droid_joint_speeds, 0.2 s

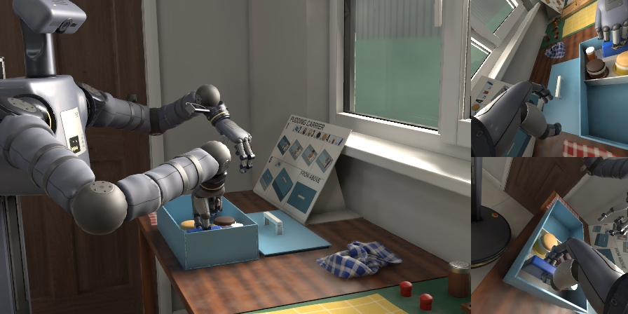R joints 61 40 -67 104 97 -73 -54, 445 -74 76, 5 2 -100, -33 94 0, 17, tips 14 29 124, 24 61 126, 6 62 125, -11 43 56, -22 42 51. L joints 55 61 -45 119 72 -73 15, 500 220 168, 0 0 -100, -82 57 0, 53, tips 15 -13 124, 24 -80 125, 6 -81 126, -10 -40 66, -21 -39 60. Torso joints 614. Base. Camera 614 -1390 508, -7 98 -19, 100 6 -3

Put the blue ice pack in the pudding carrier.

[-0.03, -0.01, -0.01, -0.01, -0.03, 0.02, -0.01, 0.97, 0.000, 0.000, 0.000, 0.000, 0.000, 0.000, 0.000, 0.000, 0.000, 0.000, 0.000, 0.000, 0.000, 0.000, 0.000, 0.00, 0.00, 0.00, 0.00, 0.00, 0.00, 0.00, 0.45, 0.000, 0.000, 0.000, 0.000, 0.000, 0.000, 0.000, 0.000, 0.000, 0.000, 0.000, 0.000, 0.000, 0.000, 0.000, 0.000, 0.000, 0.000, 0.00]
